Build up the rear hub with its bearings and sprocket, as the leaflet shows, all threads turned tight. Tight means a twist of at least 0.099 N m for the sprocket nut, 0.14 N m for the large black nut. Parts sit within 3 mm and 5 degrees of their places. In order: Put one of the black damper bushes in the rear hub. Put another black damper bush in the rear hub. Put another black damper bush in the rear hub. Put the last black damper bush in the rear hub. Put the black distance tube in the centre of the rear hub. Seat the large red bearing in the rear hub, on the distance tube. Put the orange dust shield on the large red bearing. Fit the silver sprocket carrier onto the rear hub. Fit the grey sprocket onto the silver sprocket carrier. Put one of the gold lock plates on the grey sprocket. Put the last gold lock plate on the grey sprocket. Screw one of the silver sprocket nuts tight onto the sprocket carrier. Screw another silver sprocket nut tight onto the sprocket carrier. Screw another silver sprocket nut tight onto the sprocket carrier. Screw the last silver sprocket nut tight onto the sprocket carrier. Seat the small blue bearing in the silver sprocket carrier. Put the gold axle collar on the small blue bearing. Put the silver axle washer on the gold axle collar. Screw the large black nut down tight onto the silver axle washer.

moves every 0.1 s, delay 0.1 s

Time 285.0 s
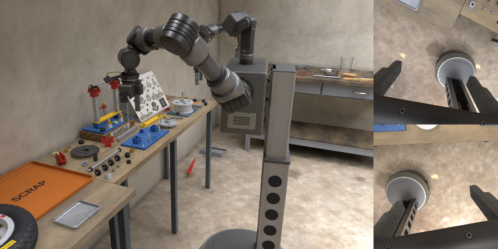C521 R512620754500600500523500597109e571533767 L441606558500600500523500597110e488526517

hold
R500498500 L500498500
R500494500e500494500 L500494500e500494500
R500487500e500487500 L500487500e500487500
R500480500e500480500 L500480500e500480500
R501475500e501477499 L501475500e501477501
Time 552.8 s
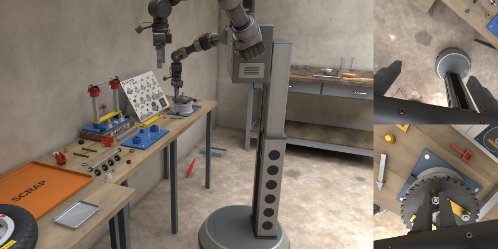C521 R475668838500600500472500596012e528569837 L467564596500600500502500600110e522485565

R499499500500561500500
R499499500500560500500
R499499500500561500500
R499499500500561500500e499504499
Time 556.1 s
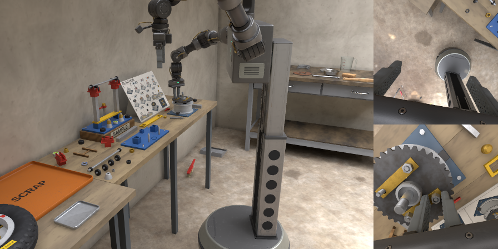C521 R475668838500600500428500431020e526565837 L467564596500600500502500600110e522485566

R500500500500439500500
R500499499500440500500
R500500499500440500500
R500500500500439500500
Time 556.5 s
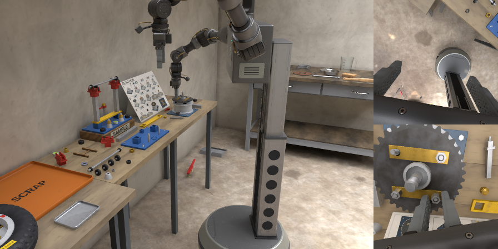C521 R475668838500600500499500400020e524562837 L467564596500600500502500600110e522485566

R500500501499439500500
R500499500499440500500
R501500500500452500500
R500500500500474500500
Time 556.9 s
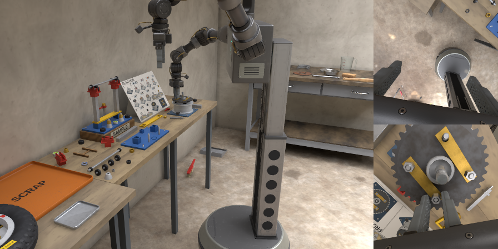C521 R475668838500600500572499431020e523560837 L467564596500600500502500600110e522485566

R501500500500491500500
hold
R500500500500500500480
hold
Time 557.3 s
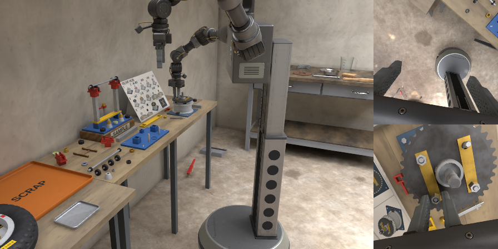C521 R475668838500600500586500449020e523560837 L467564596500600500502500600110e522485566

hold
hold
R500500500500513500500e500499500
R500500500500534500500
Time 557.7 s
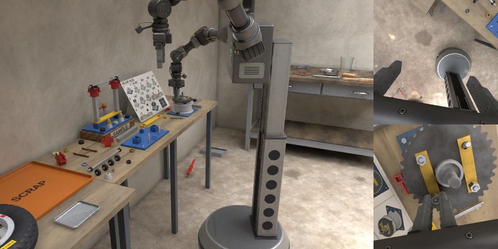C521 R475668838500600500586499449012e522560836 L467564596500600500502500600110e522485566

R500500500500551500500
R500500500500559500500
R500500500500560500500
R500500500500561500500
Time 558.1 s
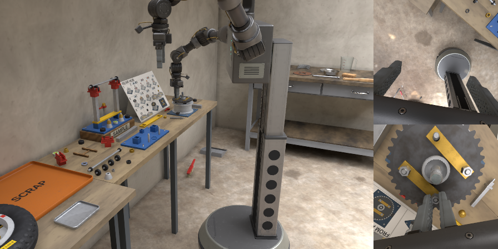C521 R475668838500600499546499411012e523561837 L467564596500600500502500600110e522485566

R500500500500561500500e502504501
R500500500500561500500
R500500500500561500500
R500500500500560500500
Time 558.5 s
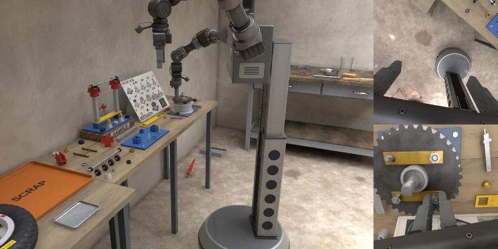C521 R475668838500600500466499406012e525563837 L467564596500600500502500600110e522485566

R500500500500560499500
R500500500500560499500
R500500500500560500500
R499500500500560500500e501503500
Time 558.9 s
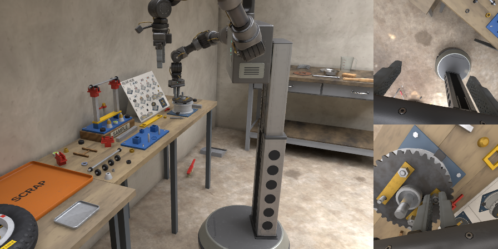C521 R475668838500600500409500459012e526566837 L467564596500600500502500600110e522485566

R499500500500560500500
R499500500500561500500
R499500500500560500500
R500500500500561500500
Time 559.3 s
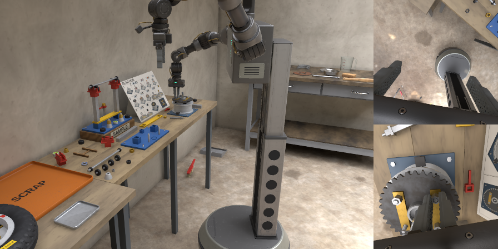C521 R475668838500600500407500537012e527567838 L468564596500600500502500600110e522485566

R500500500500561500500
R500500500500560500500
R499500500500560500500e500503499
R499500500500560500500
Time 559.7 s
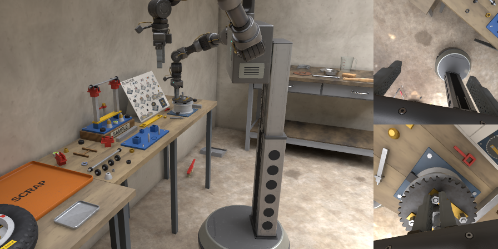C521 R475668838500600500462500593012e528570838 L467564596500600500502500600110e522485566

R499500500500561500500
R499500500500560500500
R499500500500560500500
R499500500500561500500
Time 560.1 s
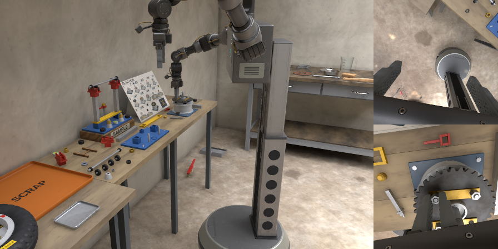C521 R475668838500600500540500591012e529572837 L467564596500600500502500600110e522485566

R499500500500549500500
R499500500500527500500
hold
hold
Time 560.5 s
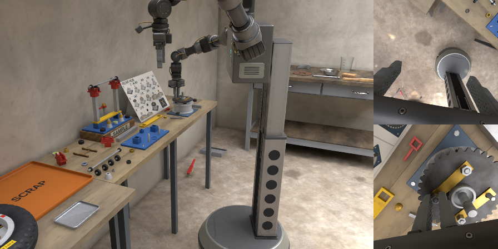C521 R475668838500600500587500550012e529574837 L467564596500600500502500600110e522485566

hold
R499500500500500500510
R499500500500500500508
hold
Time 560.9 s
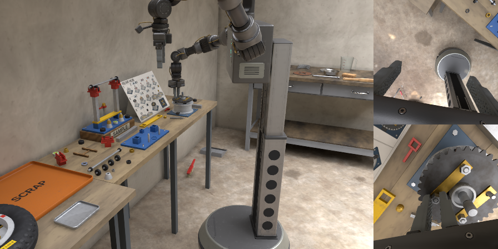C521 R475668838500600500588500548021e529574837 L467564596500600500502500600110e522485566

hold
R501499500500487500500
R501499500500466500500e498494501
R500500500500448500500
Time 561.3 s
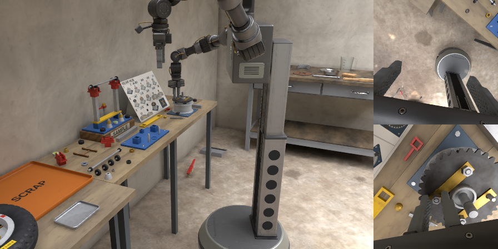C521 R475668838500600500582499557020e529574837 L467564596500600500502500600110e522485566

R500500500500441500500
R500500500500440500500
R500500500500439500500
R500500500500440500500
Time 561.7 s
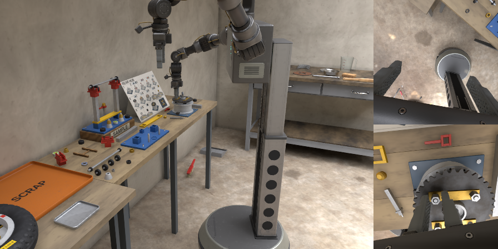C521 R475668838500600501519499598020e528571837 L467564596500600500502500600110e522485566

R501500500500440500500e497492501
R501499500500439500500
R500499500500440500500
R500500500500439500500
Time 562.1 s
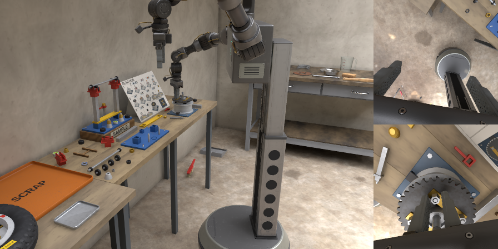C521 R475668838500600500442500581020e528569837 L467564596500600500502500600110e522485566

R500500500500440500500
R500500500500440500500
R500499499500440500500
R500500499500439500500
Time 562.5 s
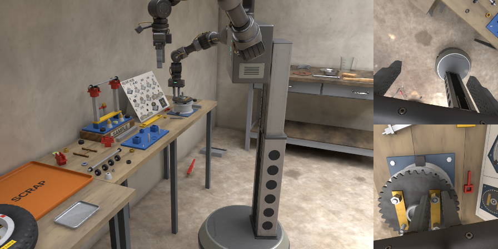C521 R475668838500600500401500515020e527567837 L467564596500600500502500600110e522485566

R500500500500439500500e495492499
R500500500500439500500
R500499500500440500500
R500500500500440500500
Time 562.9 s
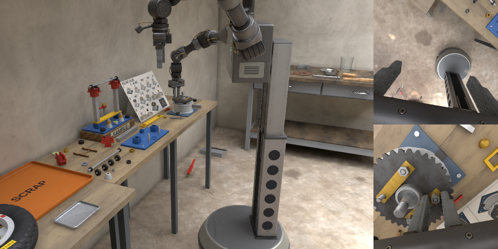C521 R475668838500600500421500439020e525565837 L467564596500600500502500600110e522485565

R500500500500440500500
R500500500500439500500
R501500500500439500500
R500500500499439500500
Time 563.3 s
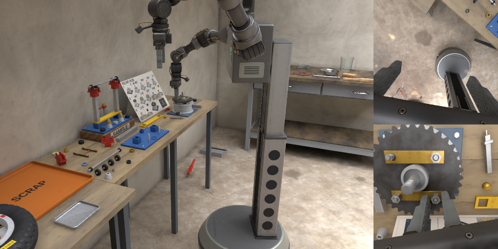C521 R475668838500600500489500401020e524563837 L467564596500600500502500600110e522485565

R500500500499439500500e497493499
R500499500500440500500
R500499500500440501500
R501499500500451500500
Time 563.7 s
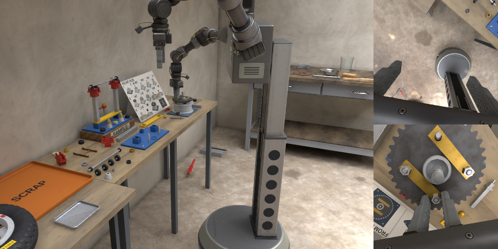C521 R475668838500600500564500423020e523561837 L467564596500600500502500600110e522485566

R501500500500473500500
hold
hold
R500500500500501500480
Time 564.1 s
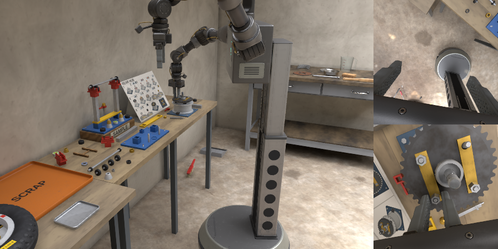C521 R475668838500600500586500449020e522560837 L467564596500600500502500600110e522485566

hold
hold
hold
hold
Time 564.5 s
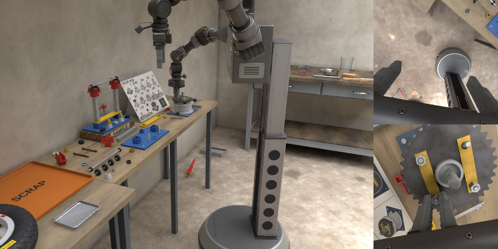C521 R475668838500600500586500449012e522560837 L467564596500600500502500600110e522485566

hold
R500500500500512500500
R500500500500533500500e500501500
R500500500500551500500
R500500500500559500500
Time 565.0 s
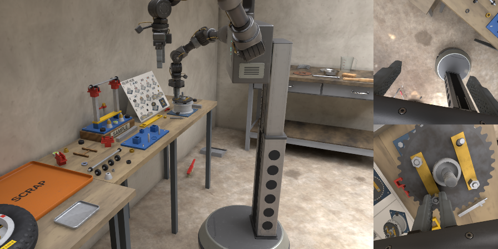C521 R475668838500600500576500435012e523560837 L467564596500600500502500600110e522485566

R500500500500560500500
R500500500500561500500
R499500500500561500500
R499500500500560500500
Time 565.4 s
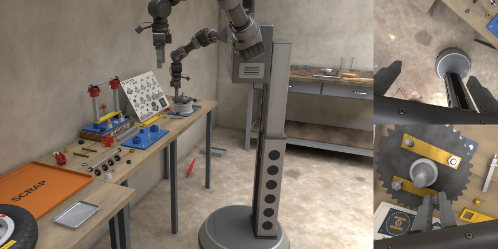C521 R475669838500600500506500400012e524562837 L467564596500600500502500600110e522485566

R499500500500560500500e502503500
R499500500500560500500
R499500500500560500500
R499500500500560500500
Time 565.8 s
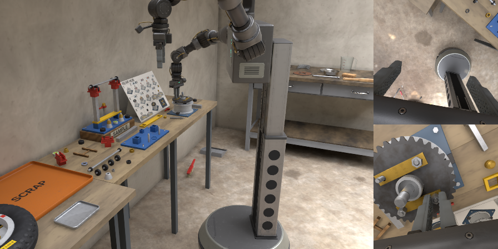C521 R475669838500600500433500426012e525564837 L467564596500600500502500600110e522485566

R499500500500560500500
R500500500500561500500
R500500500500561500500
R500500500500560500500
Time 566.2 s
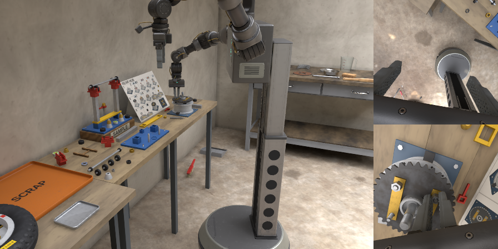C521 R475669838500600500400500498012e527567837 L467564596500600500502500600110e522485566

R499500500500560500500e500502500
R499500500500560500500
R499500500500560500500
R499500500500561500500
